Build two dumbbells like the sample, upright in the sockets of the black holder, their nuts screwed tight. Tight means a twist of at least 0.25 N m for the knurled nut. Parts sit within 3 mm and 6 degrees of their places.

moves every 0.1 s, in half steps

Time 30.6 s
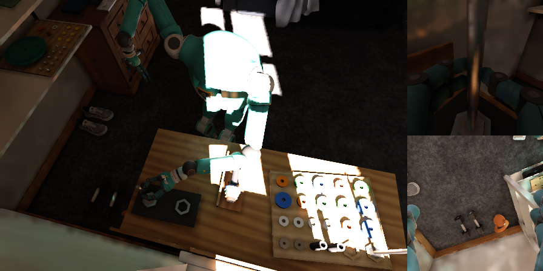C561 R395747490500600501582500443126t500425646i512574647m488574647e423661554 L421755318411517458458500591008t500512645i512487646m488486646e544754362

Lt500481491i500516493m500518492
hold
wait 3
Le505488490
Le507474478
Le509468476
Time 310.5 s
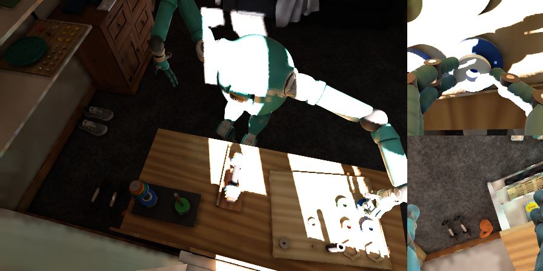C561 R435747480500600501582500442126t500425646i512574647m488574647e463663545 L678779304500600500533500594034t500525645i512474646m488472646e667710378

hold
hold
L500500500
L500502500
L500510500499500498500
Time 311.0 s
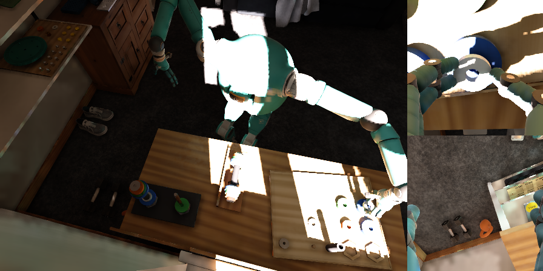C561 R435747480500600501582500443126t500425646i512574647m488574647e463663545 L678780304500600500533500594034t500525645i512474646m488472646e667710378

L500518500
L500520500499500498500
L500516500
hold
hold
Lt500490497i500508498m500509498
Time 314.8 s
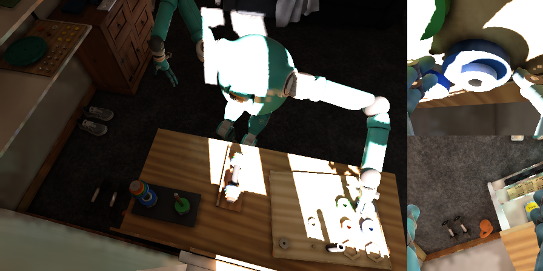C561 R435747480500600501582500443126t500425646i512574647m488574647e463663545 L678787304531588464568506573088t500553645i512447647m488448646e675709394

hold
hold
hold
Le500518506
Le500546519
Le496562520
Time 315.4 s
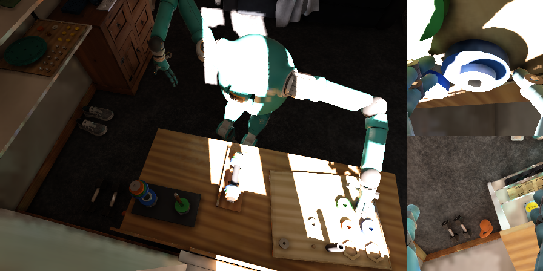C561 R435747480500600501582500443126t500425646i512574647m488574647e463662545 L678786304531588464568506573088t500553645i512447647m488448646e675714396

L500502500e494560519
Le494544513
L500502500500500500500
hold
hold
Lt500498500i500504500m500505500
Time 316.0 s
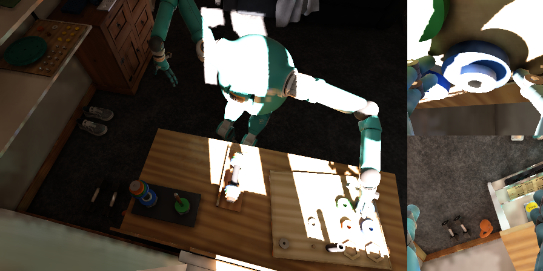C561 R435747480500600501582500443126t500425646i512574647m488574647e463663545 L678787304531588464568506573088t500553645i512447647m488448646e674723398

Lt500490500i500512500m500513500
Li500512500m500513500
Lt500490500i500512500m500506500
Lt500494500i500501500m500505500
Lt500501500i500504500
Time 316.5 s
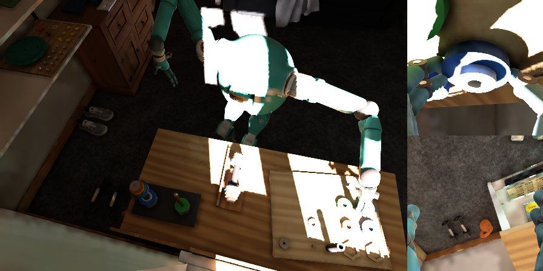C561 R435747480500600501582500443126t500425646i512574647m488574647e463663545 L678787304531588464568506573069t500545645i512457647m488460646e674723398

Lt500491500i500512499m500511499
Lt500480498i500519498m500517498
Lt500477497i500520497m500517498
Lt500473495i500524496m500519497
Lt500473494i500525495
hold
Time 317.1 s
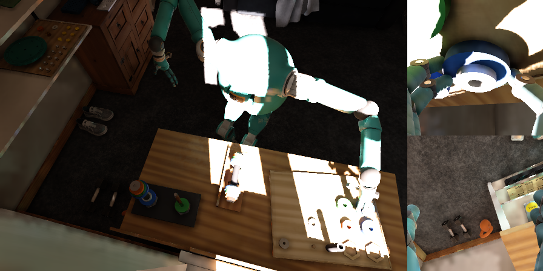C561 R435747480500600501582500443126t500425646i512574647m488574647e463663545 L678786304531588463568507573063t500543645i512460647m488466646e674723398

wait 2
L500500500
L499486498
L497468497
L477450489500502500500
L455442482
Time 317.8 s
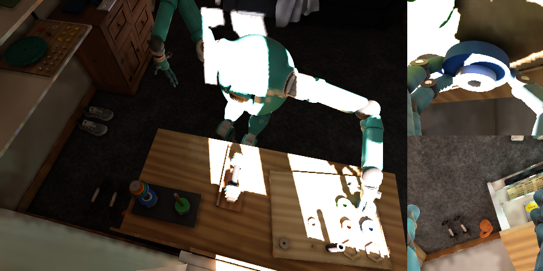C561 R435747480500600501582500443126t500425646i512574647m488574647e463663545 L677783304531588464568506573063t500543645i512460647m488466647e674720398

L433440471500504500500
L415444462500508500500
L405454459500512500500
L403460460500514500500
L401464460500518500500
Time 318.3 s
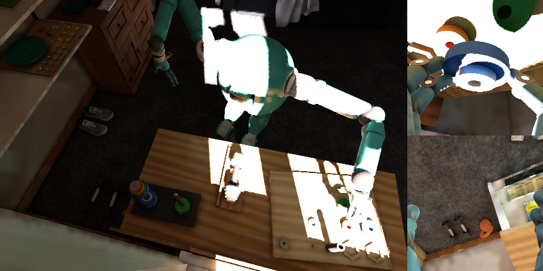C561 R435747480500600501582500442126t500425646i512574647m488574647e463663545 L653768294527588462574506567063t500543645i512460647m488466647e670714384

L401466460500520500500
L402466462498520501500
L400464463498520501500
L399466465500520500500
L400468469500520500500e458442447
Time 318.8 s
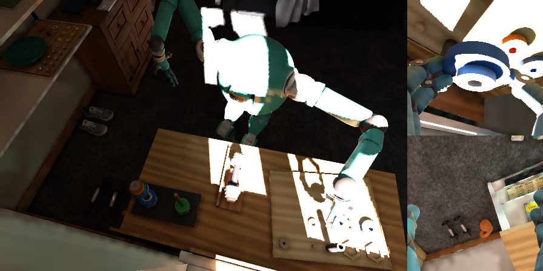C561 R435747480500600501582500443126t500425646i512574647m488574647e463663545 L626760283520588457585506552063t500543645i512460647m488466647e661705367

L411470476498518501500
L424472482498516501500
L431474484501514502500e467496465
L426474481501514502500e469528464
L416474483499516503500e462542463
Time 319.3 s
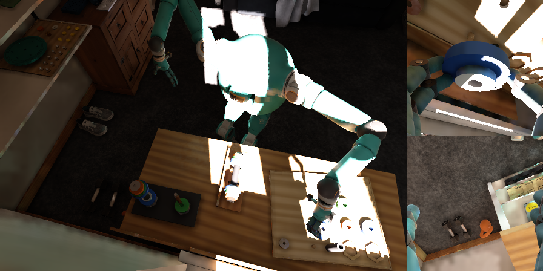C561 R435747480500600501582500443126t500425646i512574647m488574647e463663545 L605753278514588455592506539063t500543645i512460647m488466647e650699357

L408468485498518501500
L400460486498520501500
L394464488498520501500
L391462491498520501500
L393462497498520501500
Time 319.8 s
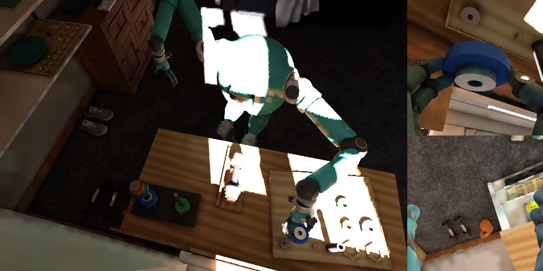C561 R435747480500600501582500443126t500425646i512574647m488574647e463663545 L578745274505588452597506523063t500543645i512460647m488466647e634710345

L393460503498520501500
L394462507498520501500
L396464511498520501500
L397464515498520501500
L397462519498520501500
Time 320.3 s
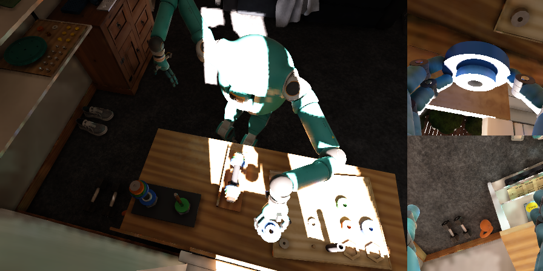C561 R435747480500600501582500443126t500425646i512574647m488574647e463663545 L549735276496587451600507504063t500543645i512460647m488466647e613712336

L397462521498520501500
L397464525498520501500
L400466529500520500500
L399464533500520500500
L400464535498520501500
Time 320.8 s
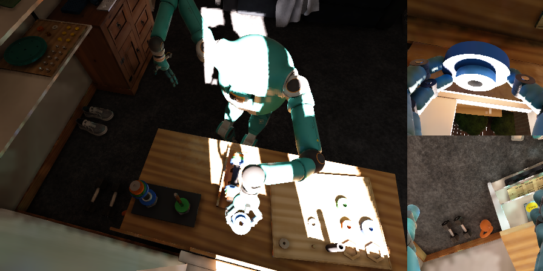C561 R435747480500600501582500443126t500425646i512574647m488574647e463663545 L521726283487587453599506485063t500543645i512460647m488466647e591709333

L402466536498520501500
L404466540498520501500
L404466542498520501500
L403464544501520502500
L406466546500518500500
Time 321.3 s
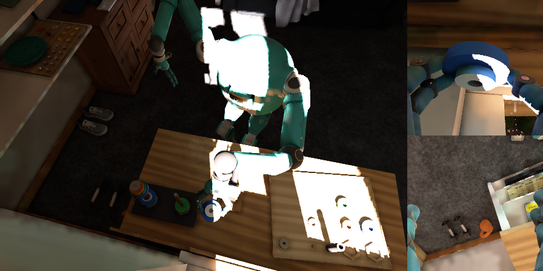C561 R435747480500600501582500443126t500425646i512574647m488574647e463663545 L494718293478587455594506467063t500543645i512460647m488466647e570703336

L406466547498516501500
L405466548498514501500
L408466545498510501500
L415470542498506501500
L432474534
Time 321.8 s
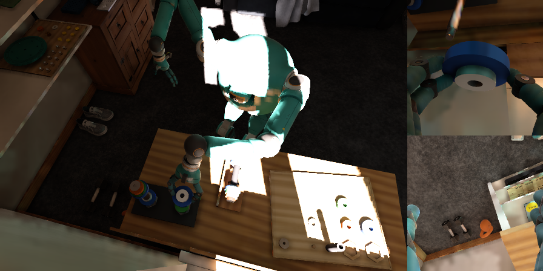C561 R435747480500600501582500443126t500425646i512574647m488574647e463663545 L468710305474587457590506457063t500543645i512460647m488466647e548694346

L454480525501502502500
L474488516
hold
hold
L502496499
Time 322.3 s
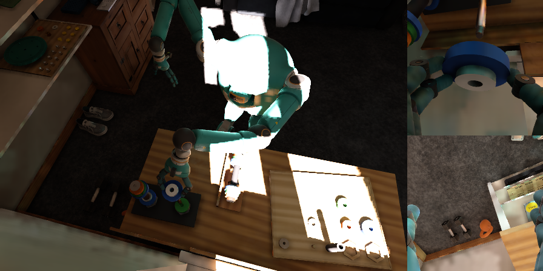C561 R435747480500600501582500443126t500425646i512574647m488574647e463663545 L461708309473587458589507456063t500543645i512460647m488466647e542690351

hold
hold
L501518504498500501500
L502540506497500503500
L501550504497500503500
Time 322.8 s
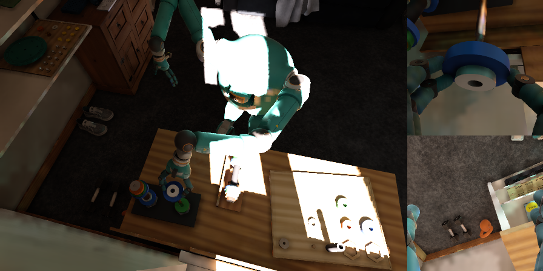C561 R435747480501600501582500443126t500425646i512574647m488574647e463663545 L461714309472586457589507456063t500543645i512460647m488466647e543694350

L501544504498500505500
L501536504497500503500e517526488
L501528502
L501526502
L501536502
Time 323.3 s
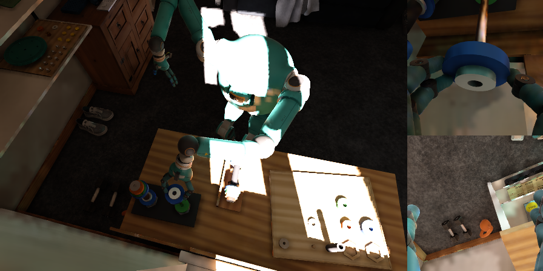C561 R435747480500600501582500443126t500425646i512574647m488574647e463663545 L461724310471584455589508456063t500543645i512460647m488466647e547702347

L502552499
L501568502
L501588502501500502500
L501604502
L501610502
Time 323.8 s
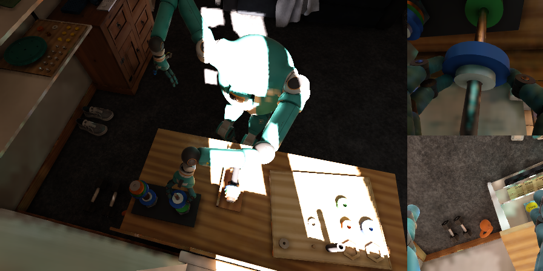C561 R435747480500600501582500443126t500425646i512574647m488574647e463663545 L461748310470584455589508456063t500543645i512460647m488466647e550715347

L501608502
L501602502
L501594504
L501566502
L501538502
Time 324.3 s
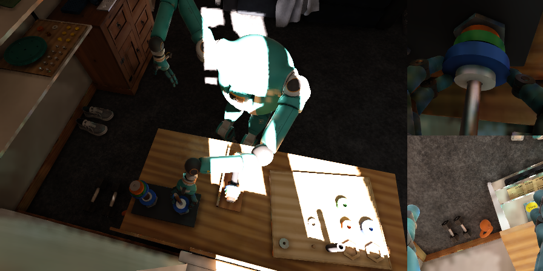C561 R435747480500600501582500443126t500425646i512574647m488574647e463663545 L461772309470584455589508456063t500543645i512460647m488466647e552729350

L501514502
hold
hold
hold
L500498500500500500500
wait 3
L500500500t500484498i500515498m500511498
L500502500t500497500i500503500m500502500
L500504500t500501500i500499500m500499500
Lt500502500i500498500m500497500
Lt500503500i500497500m500495500
Lt500506500i500494500m500490500
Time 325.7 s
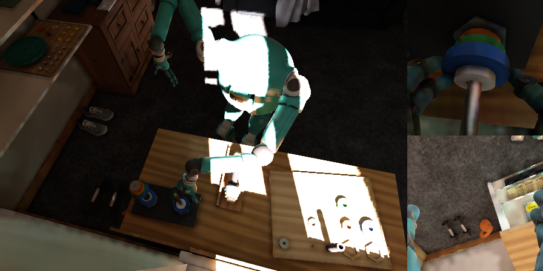C561 R435747480500600501582500443126t500425646i512574647m488574647e463663545 L461773310470584455589509456067t500546645i512457647m488465646e552730350

L500504500501500497500t500509500i500490500m500480500
Lt500505500i500494499m500480499
L500498500m500490499
Lt500499500m500499500
Lm500503500
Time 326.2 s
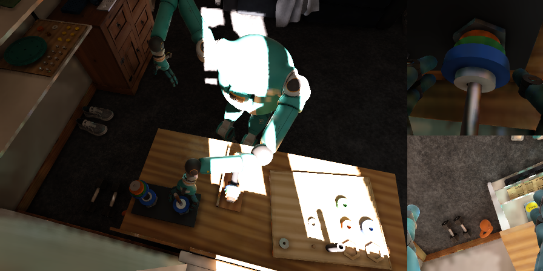C561 R435747480500600501582500443126t500425646i512574647m488574647e463663545 L461773310470585455589508456087t500552645i512449646m488446646e551729350

hold
L503494503m500502500
L512480515
L528464526501498502500
L550452533502492506500
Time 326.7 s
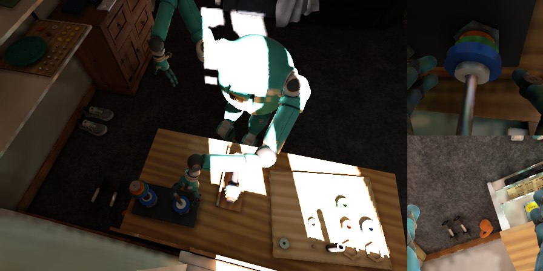C561 R435747480501600501582500443126t500425646i512574647m488574647e463663545 L466767314470584455590509457086t500552645i512449646m488448646e555730348

L574448529504484511500
L589454513508476518500
L598462495510466524500
L602472483514458529500
L603480475516452533500
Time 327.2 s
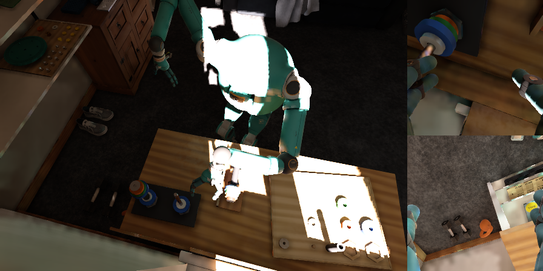C561 R435747480501600500582500443126t500425646i512574647m488574647e463663545 L491757315465581453594532486086t500552645i512449646m488448646e578735342

L602484471516452535500
L601484469514452535500
L601486469514452535500
L601488469517452536500
L600490469517454536500
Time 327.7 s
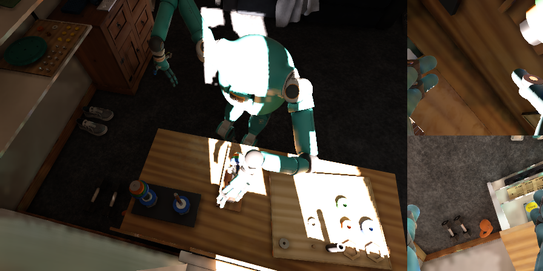C561 R435747480501600500582500443126t500425646i512574647m488574647e463663545 L519753306460576448573561532086t500552645i512449646m488448646e604744345

L600492469517454536500
L602494471517454536500
L604494470515454537500
L601498469515456537500
L601500469518456538500
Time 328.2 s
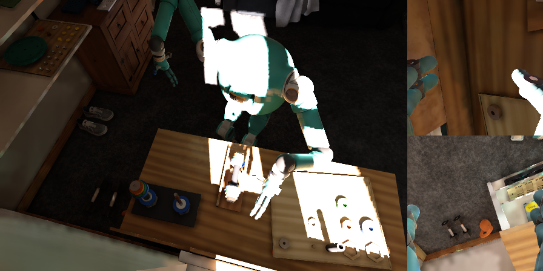C561 R435747480501600500582500443126t500425646i512574647m488574647e463663545 L546751298457569442527571565086t500552645i512449646m488448646e626752358

L602502471518456538500
L602504471516456539500
L601506469516456539500
L600508471518456538500
L602510471518456540500
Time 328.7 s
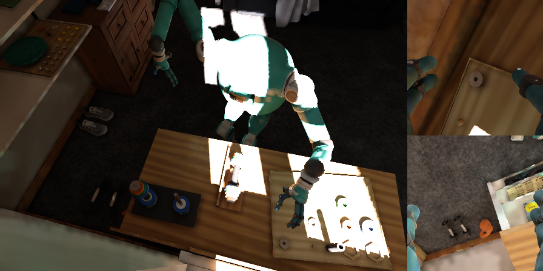C561 R435747480500600500582500443126t500425646i512574647m488574647e463663545 L574752290457563435471558576086t500552645i512449646m488448646e635761373

L600512471516458541500
L600514469516458541500
L600514469516458541500
L600516471516458541500
L598516472514460540500
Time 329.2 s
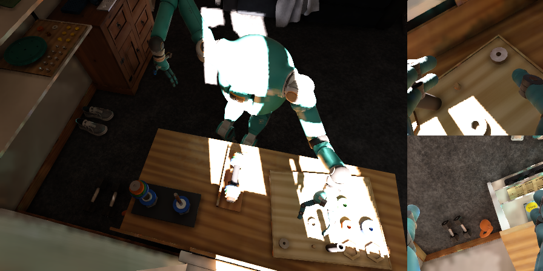C561 R435747480500600501582500443126t500425646i512574647m488574647e463663545 L602755281460557429426526562086t500552645i512449646m488448646e634767382

L600518471513464538500
L598520470512468534500
L598520470509476525500
L590518473505484515500
L571512479503492508500
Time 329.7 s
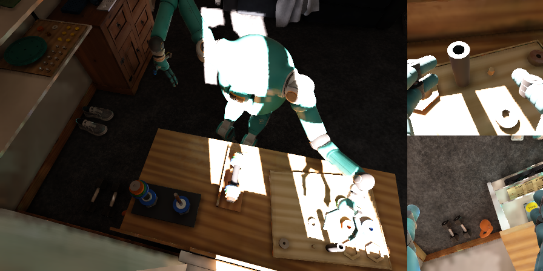C561 R435747480500600501582500443126t500425646i512574647m488574647e463663545 L628760274462554425411500545086t500552645i512449646m488448646e636766382

L544506487501496502500
L521504495
hold
hold
L497500497t500498500i500504500m500504500
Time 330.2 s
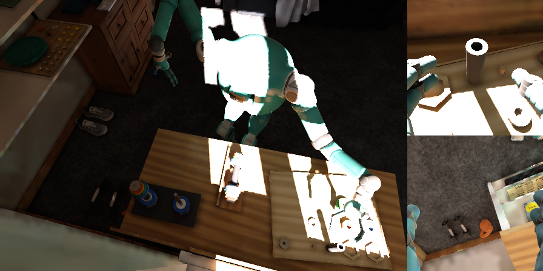C561 R435747480500600501582500443126t500425646i512574647m488574647e463663545 L632761272463554424410500544086t500552645i512449646m488449646e637765381

L495500493t500490500i500512500m500512500
L492500490t500489500i500513500m500513500
L491500486502500499500t500491500i500513500m500513500
L493502487t500495500i500511500m500511500
L494504489t500496500i500505500m500505500
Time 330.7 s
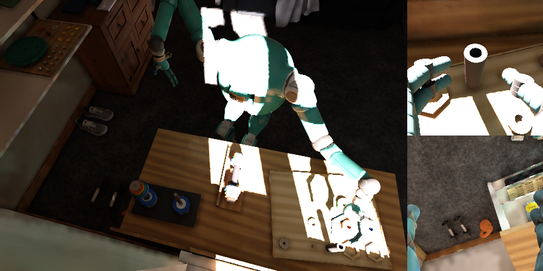C561 R435747480500600501582500443126t500425646i512574647m488574647e463663545 L630761269463555425410500544057t500540645i512466646m488466646e637764379

L493506487t500496500i500504500m500504500
L493508486t500495500
L492512482t500495500m500502500
L489514481t500495500
L492512482t500495500i500504500m500505500
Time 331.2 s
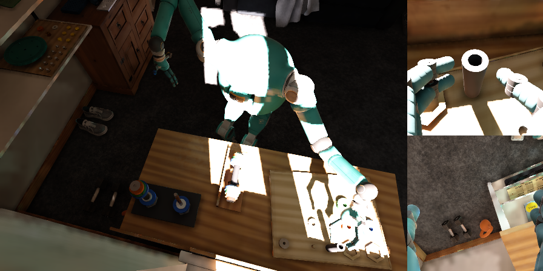C561 R435747480500600501582500443126t500425646i512574647m488574647e463663545 L628764265463554425410500544047t500533645i512469646m488468646e635763376

L493510486t500498500i500500501m500501500
L494508489
L495506491i500499500
L497504492
L498504494
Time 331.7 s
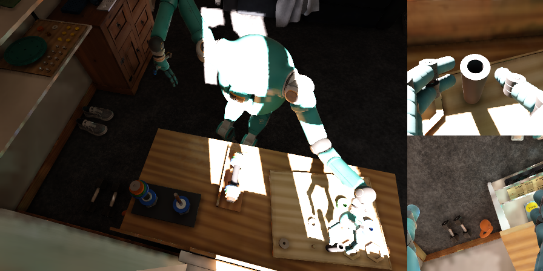C561 R435747480500600501582500443126t500425646i512574647m488574647e463663545 L627766262463555425410500544045t500532645i512469647m488470646e633763374

hold
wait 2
Lt500495500i500505500m500505500
hold
Lt500495500i500505500
Lt500495500i500505500m500504500
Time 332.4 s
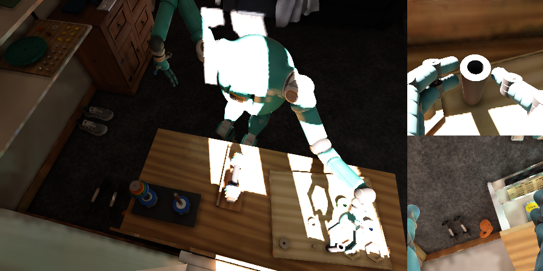C561 R435747480500600501582500443126t500425646i512574647m488574647e463663545 L627766262463554425410500544037t500528645i512473646m488473646e633763374

Lt500495500i500505500m500504500
Lt500495500i500505500m500504500
Lt500495500i500505500m500504500
Lt500500501i500501500m500504500
Lt500497499i500502499m500502499
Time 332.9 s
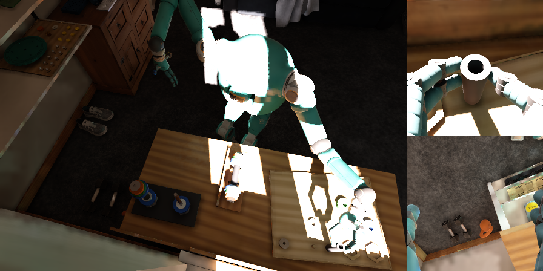C561 R435747480500600501582500443126t500425646i512574647m488574647e463663545 L627766262463554425410500544027t500523646i512479647m488478647e633763374

Lt500491496i500506498m500505498
Lt500485494i500510497m500509497
Lt500485494i500511496m500511497
Lt500486495i500512496
hold
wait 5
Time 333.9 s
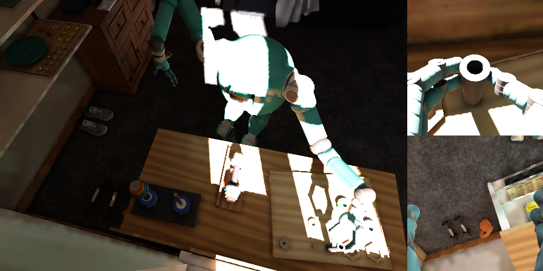C561 R435747480500600501582500443126t500425646i512574647m488574647e463663545 L627766262463555425410500544024t500520645i512479646m488479646e633763374

hold
L500490500
L500470500
L488452502
L465442508
